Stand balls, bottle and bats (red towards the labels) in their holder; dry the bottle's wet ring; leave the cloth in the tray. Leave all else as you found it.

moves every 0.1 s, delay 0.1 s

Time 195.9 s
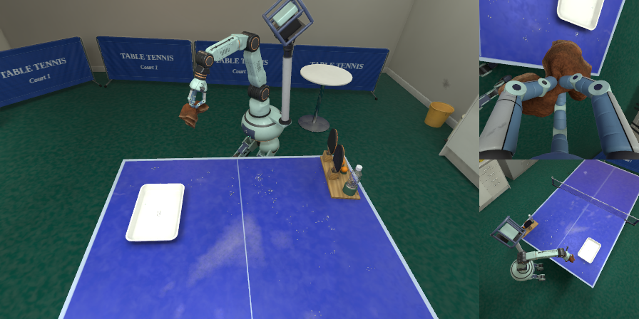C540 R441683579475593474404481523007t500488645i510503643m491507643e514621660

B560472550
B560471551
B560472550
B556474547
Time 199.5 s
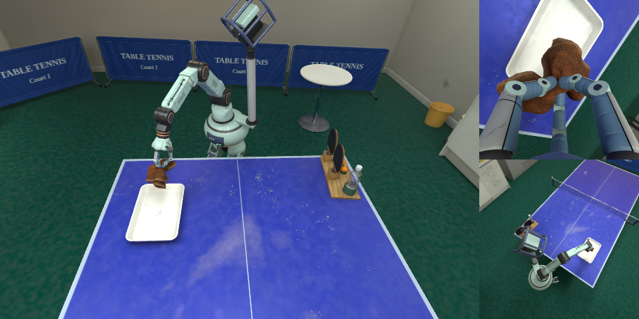C540 R406726499485593466402481490006t500488645i509502643m490506643e447644598

R488538472496500501500
R489537473496500502500
R490534475495500502500
R492527479495501502500
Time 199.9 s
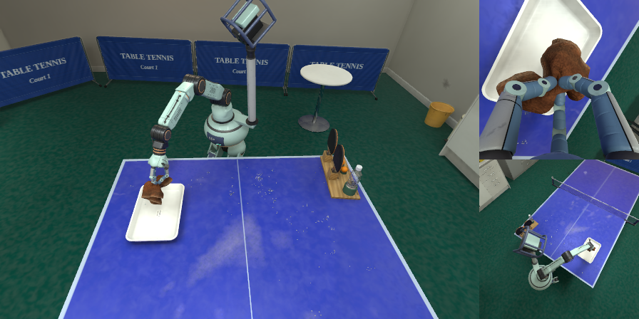C540 R401742487484591462403479491006t500488645i509502643m490506643e442659587

R494520485
R496513491498500501500
R498506496
hold
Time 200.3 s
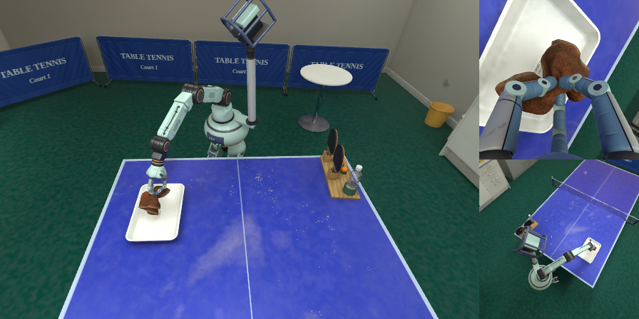C540 R398752480482589458403477493006t500488645i509502643m490506643e441668582

R500500500
hold
hold
hold
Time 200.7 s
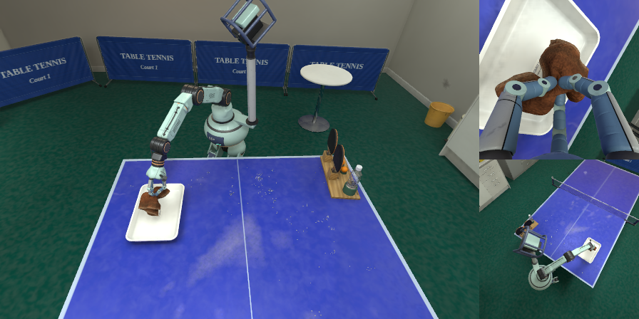C540 R398752480482589458403477493006t500488645i509502643m490506643e441668582

hold
hold
R500508500
R500518500
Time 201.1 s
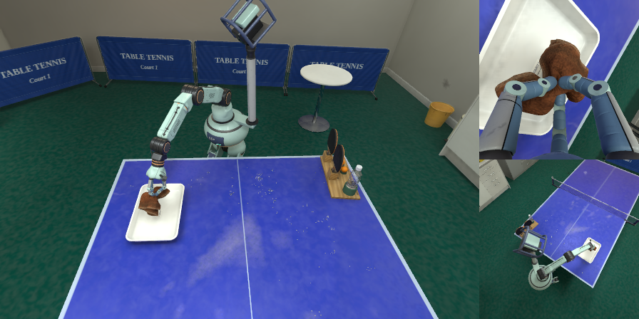C540 R398752480482589458403477493006t500488645i509502643m490506643e441668582

R500528500
R500533500
R500533500
R500529500
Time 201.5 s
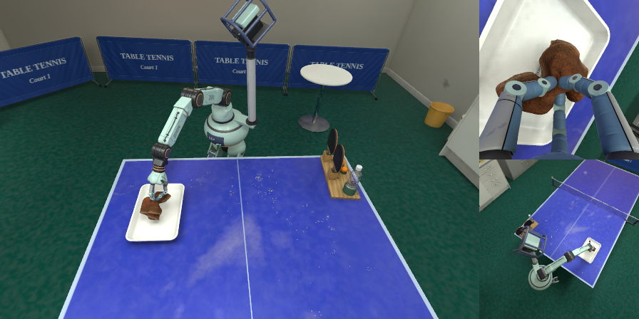C540 R398763480482589458403477493006t500488645i509502643m490506643e440674579

R500526500
R500525500
R500521500
R501517500t500521487i475489481m525485481
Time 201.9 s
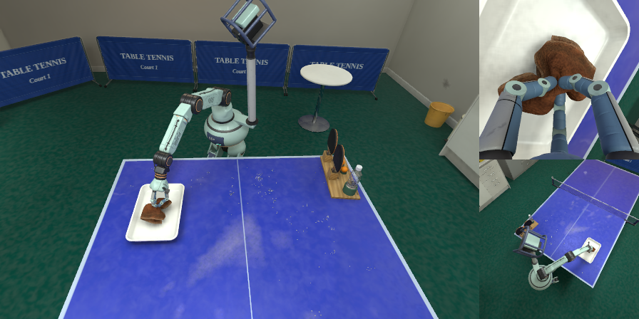C540 R398774479482589458403477493006t500488645i509502643m490506643e439680577

R500509500t500505496i489497493m511493493
Rt500473504i521515505m479511505
Rt500453503i544529504m456525504
Rt500453502i549532502m451528502
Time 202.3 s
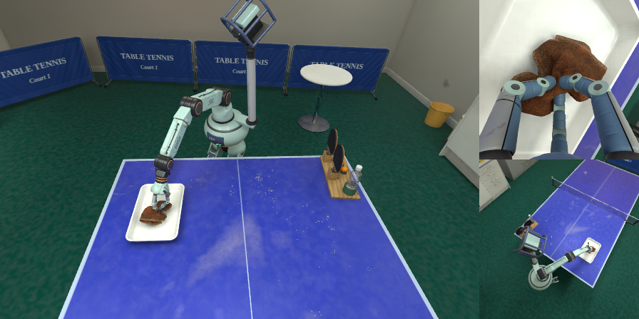C540 R398780479482589458403477493012t500483645i511503644m488507644e438683576

Rt500467498i535521499m465520499
Rt500486497i515509497m485508497
Rt500495499m497502499
hold
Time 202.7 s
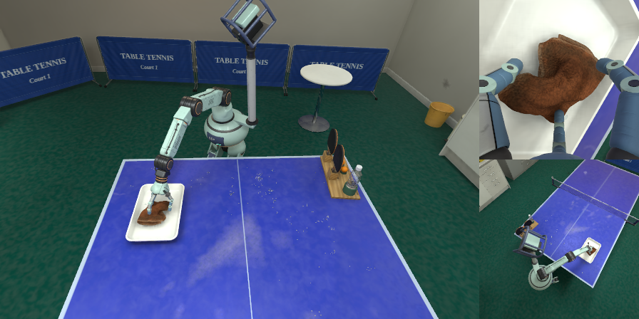C540 R398780479482589458403477493113t500437647i556532647m444532647e438683576

hold
hold
Rt500501500
hold
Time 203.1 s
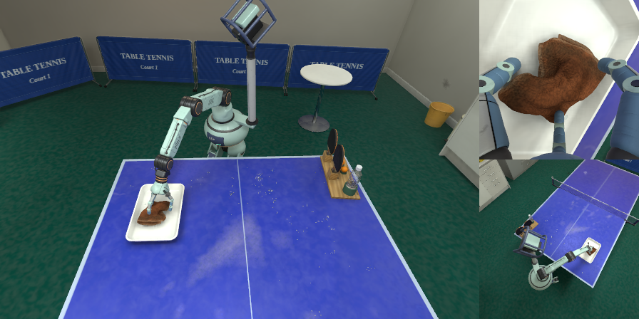C540 R398780479482589458403477493116t500434647i557533646m443533647e438683576

hold
hold
hold
R501491501
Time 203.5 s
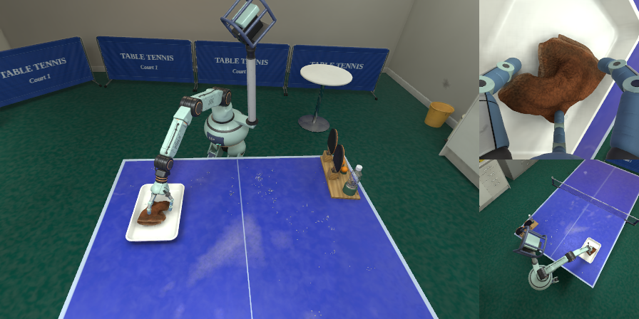C540 R398780479482589458403477493116t500435647i557533646m443533647e438683576

R502481503
R503471506
R503464508
R506462515501500499500
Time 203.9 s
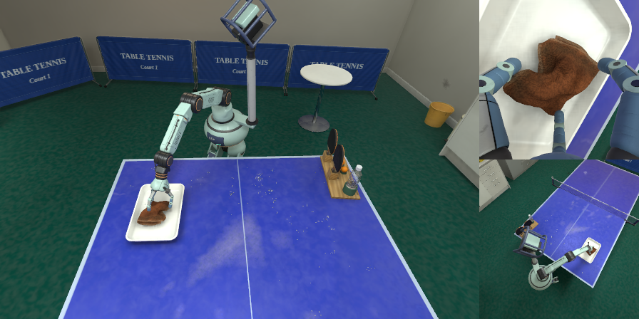C540 R398772481482589457403477493116t500435647i557533646m443533647e439677578

R510465524502500498500
R515467533503500498500
R517470539504500498500
R518471541505500498500
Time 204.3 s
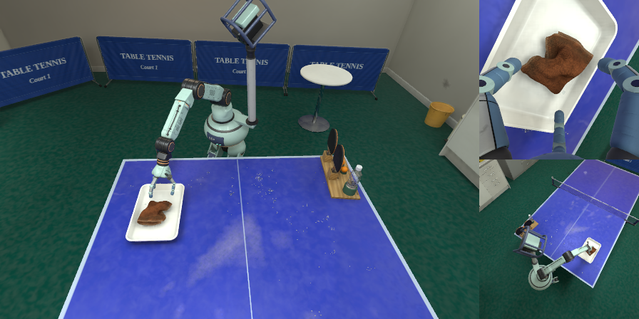C540 R403757491483590459403478493116t500435647i557533646m443533647e442659587

R518472542505500498500
R517475539505500498500
R515478533504500498500
R511484524503500499500
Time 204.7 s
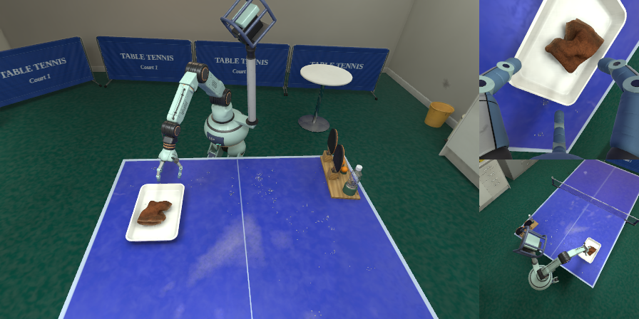C540 R410745509485592464402481491116t500435647i557533646m443533647e447642599

R507490516
R504495508502500499500
R501498502
hold
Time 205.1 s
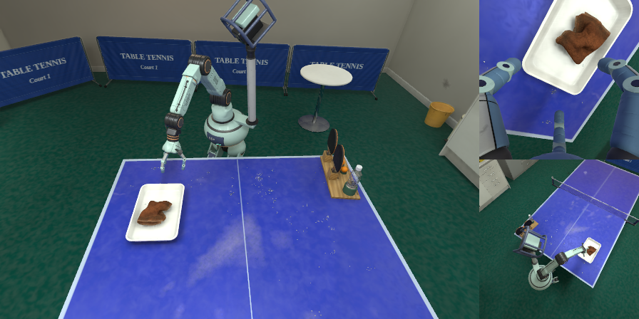C540 R414740517486593467402482491116t500435647i557533646m443533647e450636606

hold
hold
hold
hold
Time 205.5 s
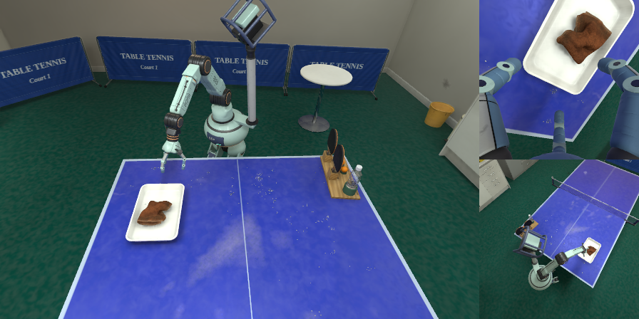C540 R413740516487594467402483491116t500435647i557533646m443533647e450636605

hold
hold
hold
hold
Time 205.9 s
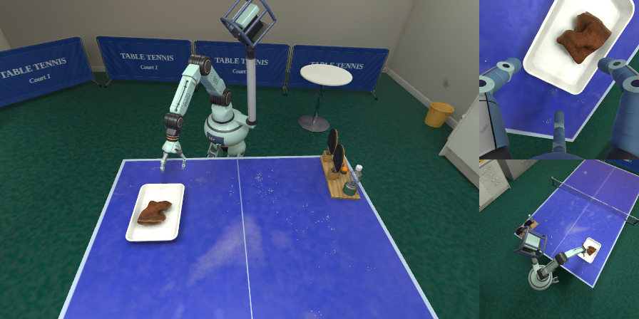C540 R413740516487594467402483491116t500435647i557533646m443533647e450636605

hold
hold
hold
hold
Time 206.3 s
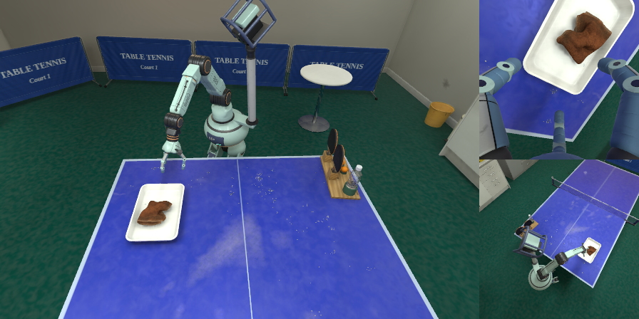C540 R413740516487594467402483491116t500435647i557533646m443533647e450636605

hold
hold
hold
hold
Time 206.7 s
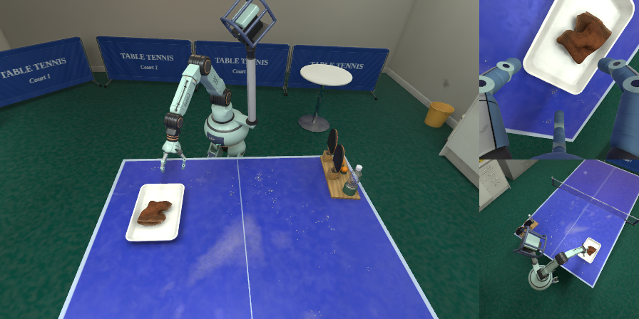C540 R413740516487594467402483491116t500435647i557533646m443533647e450636605

done
